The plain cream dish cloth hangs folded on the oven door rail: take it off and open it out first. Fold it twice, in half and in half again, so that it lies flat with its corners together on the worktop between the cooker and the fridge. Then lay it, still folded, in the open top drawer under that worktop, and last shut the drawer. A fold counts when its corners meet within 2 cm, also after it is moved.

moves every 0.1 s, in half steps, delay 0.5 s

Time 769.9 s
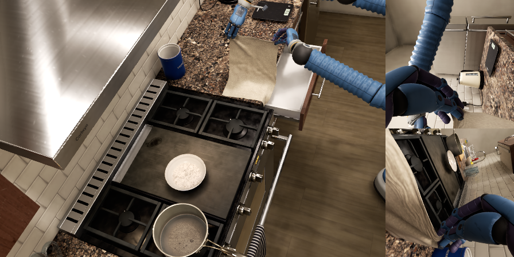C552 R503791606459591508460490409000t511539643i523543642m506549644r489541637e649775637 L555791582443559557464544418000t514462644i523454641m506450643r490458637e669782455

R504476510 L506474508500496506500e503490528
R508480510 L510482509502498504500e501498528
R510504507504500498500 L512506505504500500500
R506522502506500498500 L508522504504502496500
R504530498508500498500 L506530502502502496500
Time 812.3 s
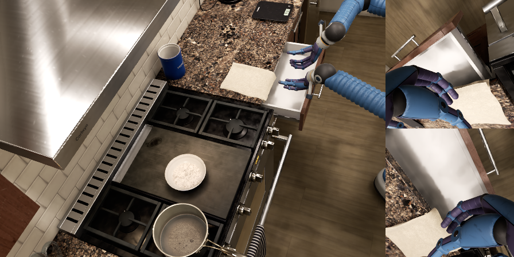C552 R572815579404524514523597490043t515512644i523570642m506570642r490572637e680812666 L557816537414529541455418464044t515488644i523429642m506429642r490428638e672770418

R502494496
hold
hold
R502498498 L504496498
R502508500e502508502 L504506500e495530510
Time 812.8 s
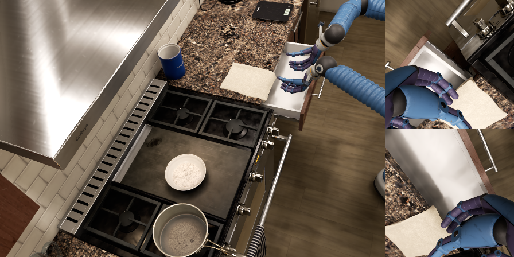C552 R570815576404524515523597491043t515512644i523570642m506570642r490572637e676816662 L555815539415525546475403506044t515488644i523429642m506429642r490428638e671773424

R502524500e502518504 L502524500e490556508
R502540498e500532504 L502544498e488576507
R500548498e500538506 L500552498e488580505
R502550498500500500500e502540506 L502552498e488580505
R504540500e500538504 L504542500e488570507
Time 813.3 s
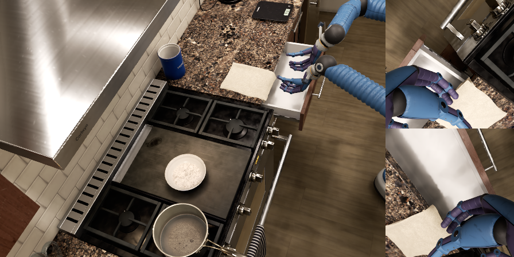C552 R570815576404524515523597491043t515512644i523570642m506570642r490572637e676816662 L554814540415525547477403510044t515488644i523429642m506429642r490428638e671772425

R504534500e500538504 L504534500e488562507
R504536498e498540502 L504534500e488564507
R502536498e498540502 L504534498e488566507
R502530500e498536502 L504530498e488562507
R504522500e498534504 L504524500e488558507
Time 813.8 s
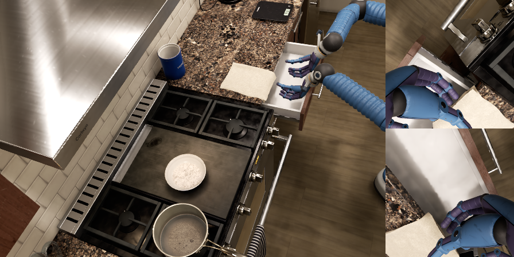C552 R570826576404525515523597491043t515512644i523570642m506570642r490572637e676824663 L554826540415525547477403510044t515488644i523429642m506429642r490428638e669790423

R504510500500500502500e496532502 L504510500e488550509
R504496498 L504496500e492532510
L504488500500500502500
hold
hold
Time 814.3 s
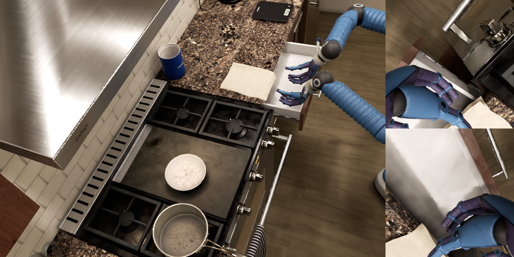C552 R570838576404525515524597491043t515512644i523570642m506570642r490572637e676834664 L554838539415525547477403510044t515488644i523429642m506429642r490428638e666805421

hold
R482514503498502496500t500499500r500498500 L484512505498500496500i500501500r500501500
R466528508498504494500t500504501i500498500m500499500r500497500 L469522513496500492500t500495500i500503499m500502499r500502500
R460534510498504492500t500501500i500499500r500499500 L463526518496498490500t500499500i500502500m500502500
R462530508498504492500r500498500 L465524516496498490500t500497501i500502500r500502500
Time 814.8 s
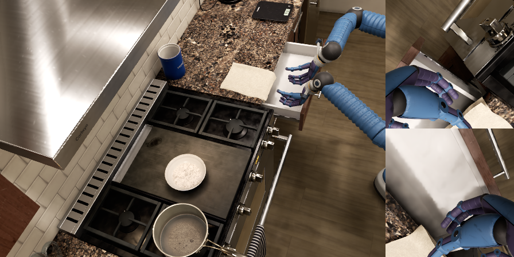C552 R570839576404524515523597490043t515512644i523570642m506570642r490572637e675838664 L555839540415524547478403510044t515488644i523429642m506429642r490428638e665811421

R464524506498504494500t500506500i500496499m500498499 L466520512498500492500t500491501i499506499m500503500
R468518505500504496500t500500499i500499500m500499500 L470516509498500494500t500499500i500501500m501500500
R478510505t500502500i500499500m500499500 L478510509498500496500t500495500i500503500m500502500
R486502505t500498500 L486502507t500505499i501498501m500499500
R490498504500500500500 L490500504m499500500
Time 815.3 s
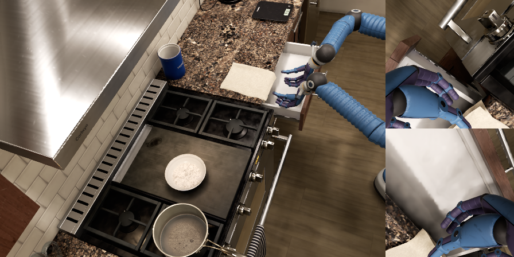C552 R564845578406528517526596488040t515514645i523569642m506570642r490570637e673841662 L549844542416530546473405512039t515485644i523431642m506431642r490430638e664812429

R488498503 L492498504i500498500
R488498503 L490500504
R488498505 L488498505m501500500
R488496505 L488498505
R490496502 L492496504
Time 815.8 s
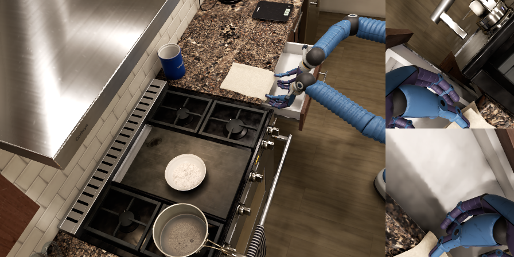C552 R556850579407532519529595487037t515516645i523567642m506568642r490568637e669845659 L541849545418535545468406514032t515480645i523435642m506433642r490431638e663814441

R494496500 L496498502
hold
hold
Rt500502499
hold
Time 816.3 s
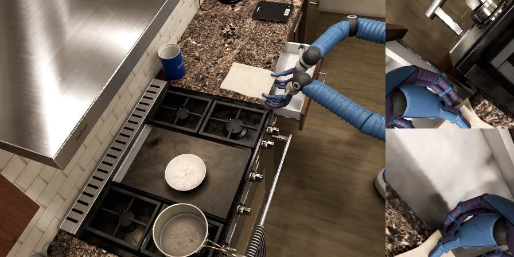C552 R552851581407532519530595487038t515515645i523567642m506568642r490568637e668845658 L537849547418535545468406514037t515484644i523433642m506432642r490431638e663814446

Rt500500499i500502500m500502500r500502500 L504494498t500503500i500498500m500498500r500498500
R502496500t500498499 L502492498
R502494500t500496499i500503500m500502500r500503500 Li500498500r500498500
R502492500t500495499i500503500m500502500 L502492500t500502500i500497500m500498500r500498500
R502490500t499494499r500502500 L502490500t500503500i500497500m500497500r500497500
R502490500t500494499i500503500m500503500r500503500 L502490500t500503500i500497500m500496500r500497500
R502490498t500496499i500501500m500502500r500502500 L502490500
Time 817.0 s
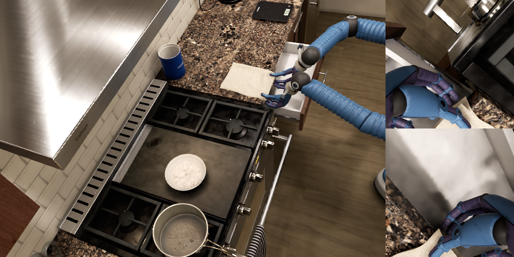C552 R551850581407532519530595487037t515516644i523568642m506568642r490569637e668846657 L536849547418535545468406514038t515485644i523432642m506432642r490431638e663814447

R502490498t500495499i500503500m500504500r500504500 Lt500503499i500497500m499497500r500497500
R502490500t500497499m500502500r500502500 L502492500t500503499i500497500
R502490500t500494499i500504500m500504500r500504500 L502492500t500504499i500496500m500497500r500496500
L502490500
R502494498
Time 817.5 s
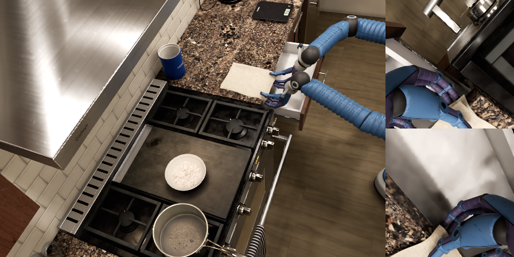C552 R551850581407532519530595487045t515512644i523572642m506572642r490573637e668845657 L536848547418535545468406514047t515490644i523428642m507427642r490427638e663814448

hold
hold
R500494500 L502496500
R496494502 L500496500
R496496502500500498500 L498496500
